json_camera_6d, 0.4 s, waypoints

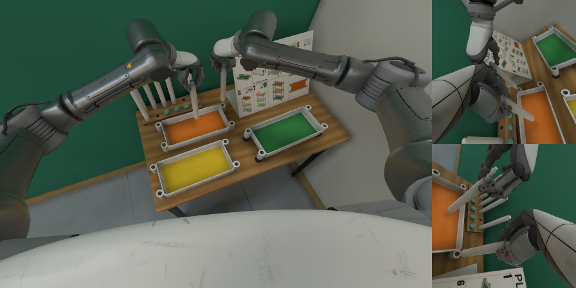R 32 -295 712, 10 13 99, -96 -27 13, 14, tips 16 36 134, 26 66 135, 6 67 135, -11 47 60. L -86 -210 659, -2 46 89, -74 59 -32, 14, tips 16 -36 134, 26 -65 135, 7 -67 134, -11 -46 60. Base. Head -6 61. Camera 752, 0 -48 -88
{"right": {"position": [0.032, -0.295, 0.712], "rotation": [-0.279, 0.955, -0.102, -0.955, -0.265, 0.133], "gripper": 0.014, "thumb": [0.016, 0.036, 0.134], "index": [0.026, 0.066, 0.135], "middle": [0.006, 0.067, 0.135], "ring": [-0.011, 0.047, 0.060]}, "left": {"position": [-0.086, -0.210, 0.659], "rotation": [0.670, 0.663, -0.334, -0.742, 0.587, -0.323], "gripper": 0.014, "thumb": [0.016, -0.036, 0.134], "index": [0.026, -0.065, 0.135], "middle": [0.007, -0.067, 0.134], "ring": [-0.011, -0.046, 0.060]}, "base": [0.000, 0.000, 0.000], "head": [-0.099, 1.070]}

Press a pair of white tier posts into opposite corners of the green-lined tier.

{"right": {"position": [0.179, -0.263, 0.683], "rotation": [-0.638, 0.770, -0.026, -0.737, -0.599, 0.313], "gripper": 0.000, "thumb": [0.017, 0.062, 0.124], "index": [0.023, 0.052, 0.130], "middle": [0.006, 0.054, 0.129], "ring": [-0.011, 0.047, 0.060]}, "left": {"position": [0.063, -0.181, 0.626], "rotation": [0.268, 0.856, -0.442, -0.963, 0.232, -0.135], "gripper": 0.000, "thumb": [0.017, -0.061, 0.125], "index": [0.023, -0.053, 0.130], "middle": [0.006, -0.055, 0.129], "ring": [-0.011, -0.045, 0.061]}, "base": [0.000, 0.000, 0.000], "head": [-0.099, 1.070]}
